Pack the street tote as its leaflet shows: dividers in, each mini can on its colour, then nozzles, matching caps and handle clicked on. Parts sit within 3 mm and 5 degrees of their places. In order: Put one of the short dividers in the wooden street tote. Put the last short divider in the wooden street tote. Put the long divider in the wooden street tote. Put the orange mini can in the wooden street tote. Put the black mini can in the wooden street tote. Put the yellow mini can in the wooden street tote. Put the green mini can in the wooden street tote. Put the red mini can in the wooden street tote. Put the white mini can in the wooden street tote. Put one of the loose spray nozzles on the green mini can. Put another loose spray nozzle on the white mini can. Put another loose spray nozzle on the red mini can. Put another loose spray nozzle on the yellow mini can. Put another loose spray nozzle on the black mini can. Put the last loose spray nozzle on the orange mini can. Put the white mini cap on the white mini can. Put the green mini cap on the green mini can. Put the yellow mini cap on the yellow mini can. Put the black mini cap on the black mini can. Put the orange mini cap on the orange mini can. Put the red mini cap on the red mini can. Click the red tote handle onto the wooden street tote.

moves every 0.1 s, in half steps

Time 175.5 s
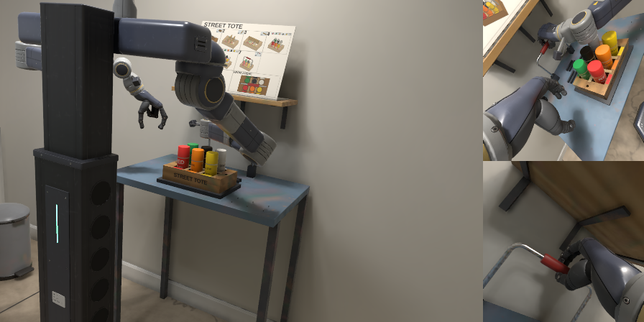C514 R496564644534560572526420555018t515530624i523562625m506563625r490540561l479539555e519556528 L418561601500600499413499450057t515489624i524417625m506417625r490460566l478461560e318506574

R502440496e514474512
R500448497r500501497l500500498e508480512
R499462496e504486507
R499478490l500501498
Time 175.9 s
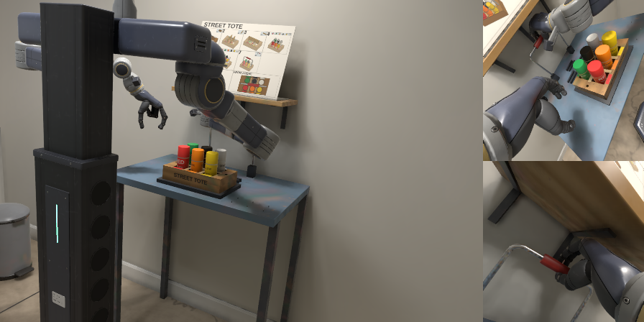C514 R496554644534560572526420555018t515530624i524562625m506562625r491540558l479540553e521552530 L418561601500600499413499450057t515489624i524417625m506417625r490460566l478461560e318506574

R494490481r499501498
R484498460
R475498438e505520476
R464496418t505535484r500502499l500501499e507522469
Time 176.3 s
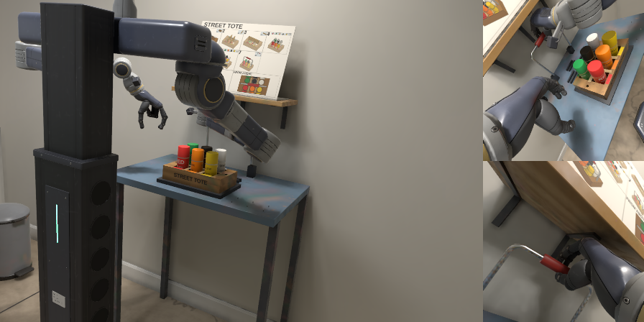C514 R492552636534560572526420554018t515530624i524562625m506562625r490541556l478541551e522554527 L418561601500600499413499450057t515489624i524417625m506417625r490460566l478461560e318507574

R458488405e504524469
R457480401e501524472
R457476401500498500500e499520476
R457480401e494520479
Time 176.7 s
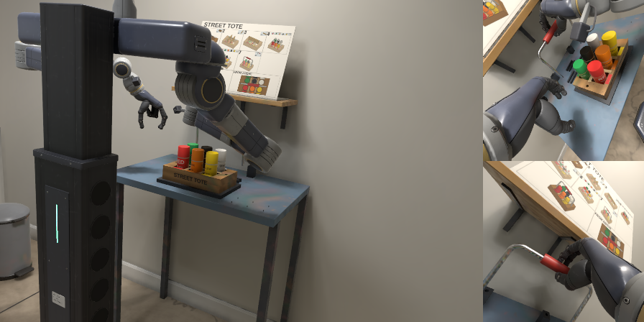C514 R483548615533560573525420554018t515530624i524562625m506562625r490543556l478542551e522559520 L418561601500600499413499450057t515489624i524417625m506417625r490460566l478461560e318507574

R457486401e488522484
R457494401e483522488
R458500405e480522491
R466500422e480518497
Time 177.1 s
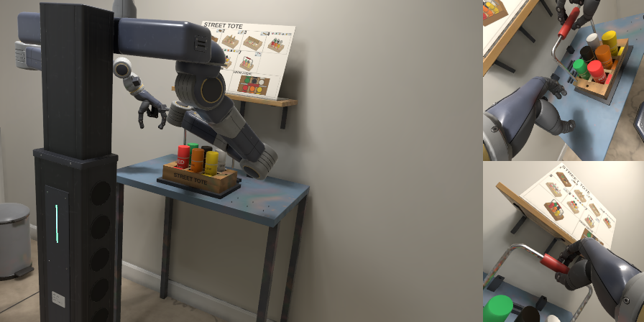C514 R474547596533560573525420554018t515530624i524562625m506562625r490543556l478542551e519564517 L418561601500600499413499450057t515489624i524417625m506417625r490460566l478461560e318506574

R475500444e484512501
R487500468
hold
hold
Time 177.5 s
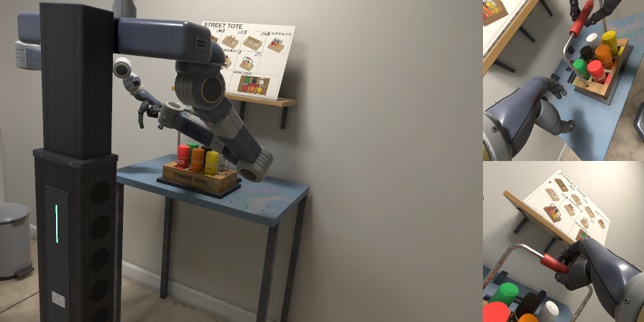C514 R470547586533560573525420554018t515530624i524562625m506562625r490543556l478542551e517566517 L418561601500600499413499450057t515489624i524417625m506417625r490460566l478461560e318506574

hold
hold
R499502499499500501500
R500506500497500503500
R501506501497502503500
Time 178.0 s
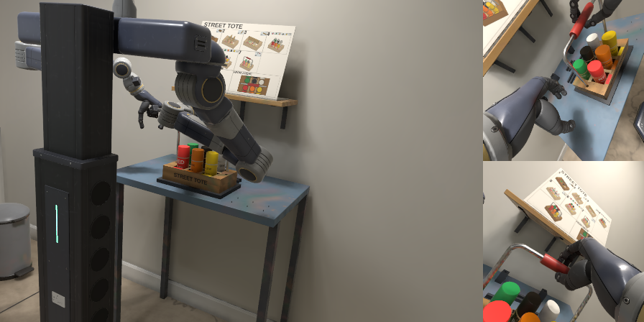C514 R470548587533561572526421556018t515530624i524562625m506562625r490543556l478542551e517566517 L418561601500600499413499450057t515489624i524417625m506417625r490460566l478461560e318506574

R501504501497502503500
R500502500
hold
hold
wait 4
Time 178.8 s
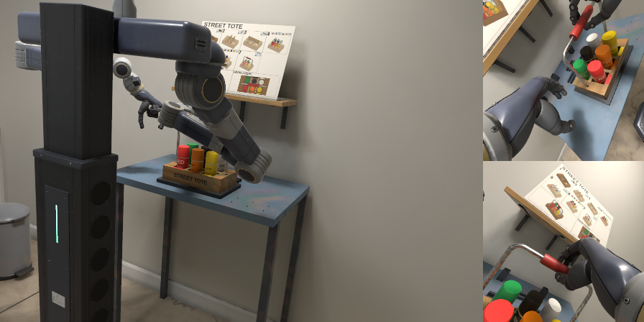C514 R470548587533563571528422556018t515530624i524562625m506562625r490543556l478542551e516567517 L418561601500600499413499450057t515489624i524417625m506417625r490460566l478461560e318506574

R502500496500498500500
R502504496
R502508496
R500514497
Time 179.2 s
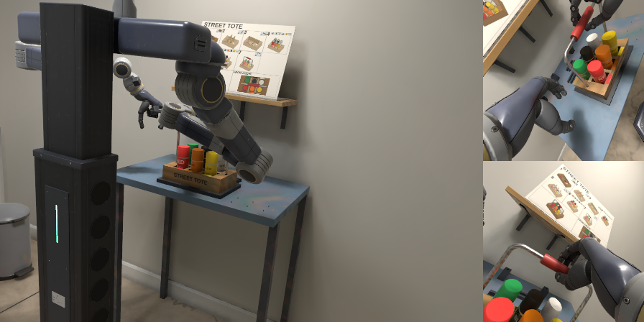C514 R470550587532563571527422557018t515530624i524562625m506562625r490543556l478542551e517567516 L418561601500600499413499450057t515489624i524417625m506417625r490460566l478461560e318506574

R500516497
R500510497
hold
hold
hold
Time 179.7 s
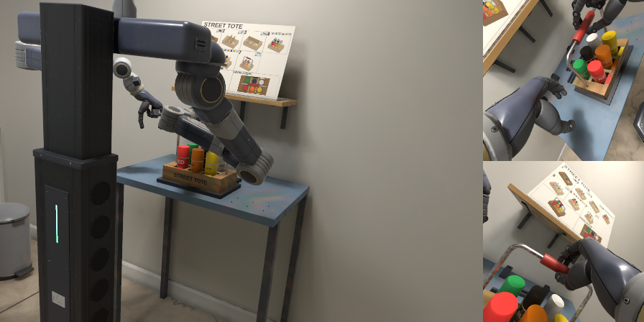C514 R470552587532563571527422557018t515530624i524562625m506562625r490543556l478542551e517567514 L418561601500600499413499450057t515489624i524417625m506417625r490460566l478461560e318506574

R502520496t505535484i496480492
R502540496
R500548497
R500544497e509498489
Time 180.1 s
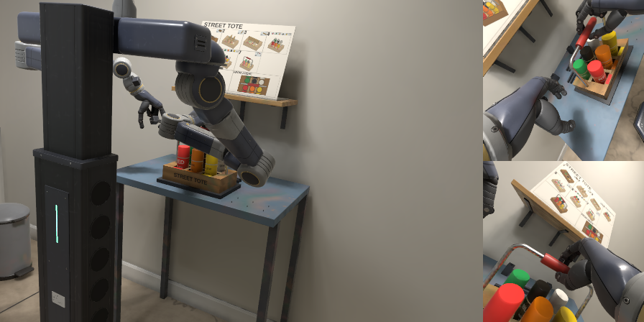C514 R470557587532562572527421555017t515532624i522564626m506564625r490543556l478542551e519568511 L418561601500600499413499450057t515489624i524417625m506417625r490460566l478461560e318506574

R501542499t504533485i498480492
hold
Rt502517492i498477492m500486494
Rm500492497
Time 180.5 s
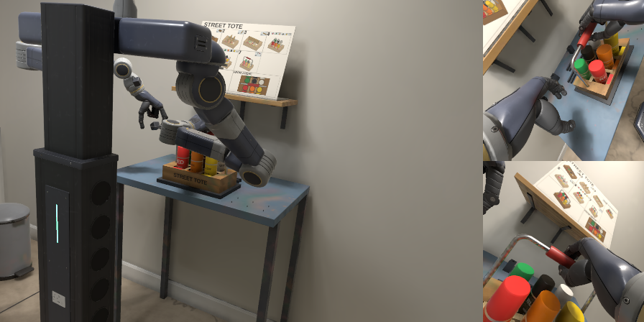C514 R470562588533562571527422556000t517547618i522562624m506555622r490543556l478542551e519567511 L418561602500600499413499450057t515489624i524417625m506417625r490460566l478461560e318507574

Rt501515492
hold
hold
Rt501516492
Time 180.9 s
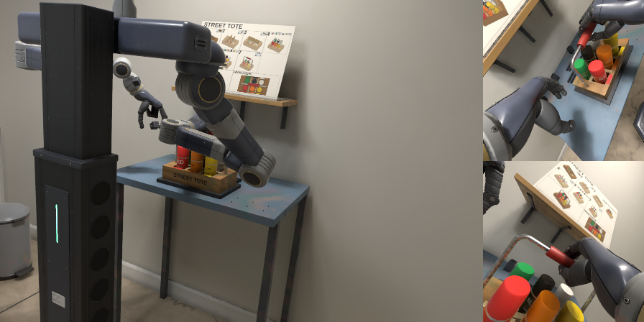C514 R470562588532563571527422556000t517547619i522562625m506556623r490543556l478542551e519568511 L418561601500600499413499450057t515489624i524417625m506417625r490460566l478461560e318506574

Rt501511494i499484495m500494497
Rt500503499i500495499m500498499
R497504491t500499500i500501500m500501500
Rt500498500i499501500m500502500
R497500494t500496500i499501499m500502499
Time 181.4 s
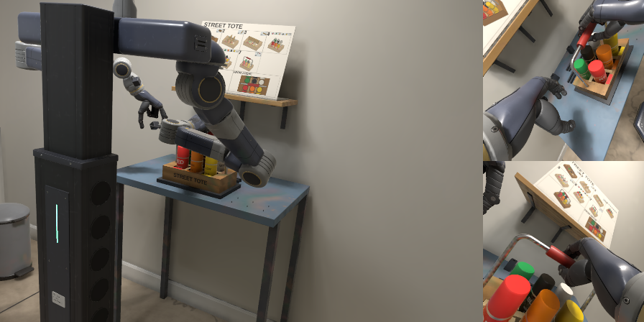C514 R470562588532563571527422557003t517546619i522568626m506560624r490543556l478542551e519568511 L418561601500600499413499450057t515489624i524417625m506417625r490460566l478461560e318506574

Rt500494501i499501499m500503499
Rt499481504i500510499m500514500r500499502l500499501
R499496493t499478504i502513499m500518500r500496505l501498505
Rt499481504i502512500m500516500r500498505l500499504
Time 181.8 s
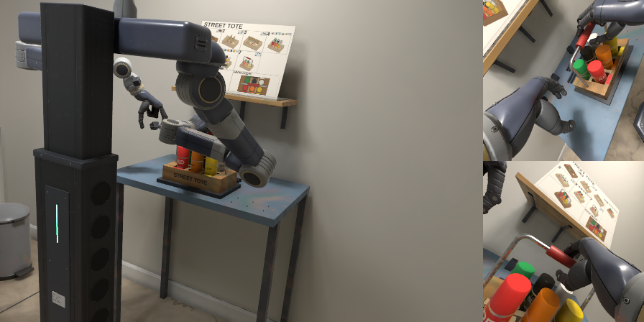C514 R470562587532563571527423557030t516530622i522577625m506573624r490542558l478540552e519568511 L418561601500600499413499450057t515489624i524417625m506417625r490460566l478461560e318506574

Rt499488502i502502500m500508500r500499507l501499506
R500496497i501496501m500499501
R500488497501500499500i500494500m500496501r500500504l501499504
R499478496503500497500t500506500r500500502
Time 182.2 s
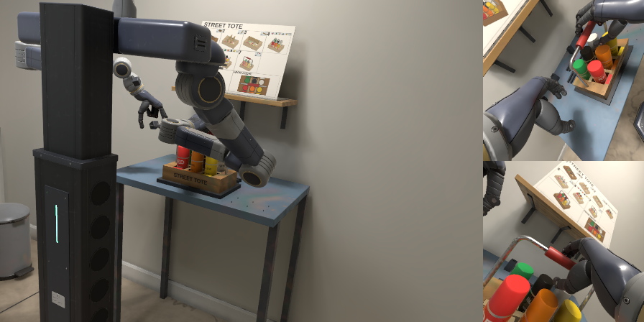C514 R470561587532563571527422557045t515518624i524578625m506578625r490541565l479539558e519567511 L418561601500600499413499450057t515489624i524417625m506417625r490460566l478461560e318506574

R499474496504500496500t500505500i500495500m500495500
R499478496i500495500m500495500
R500488497t500503500m500495500
R500496497t500503500i500495500m500495500
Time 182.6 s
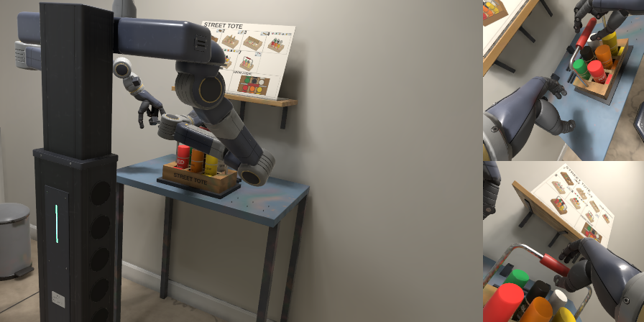C514 R470557587533561572525421555034t515523624i524572625m506573625r490540566l479539559e518567512 L418561601500600499413499450057t515489624i524417625m506417625r490460566l478461560e318506574

Rt500504500i500495500m500495500
Rt500504500i500495500m500495500
Rt500504500i500495500m500495500
Rt500499500i500495500m500495500
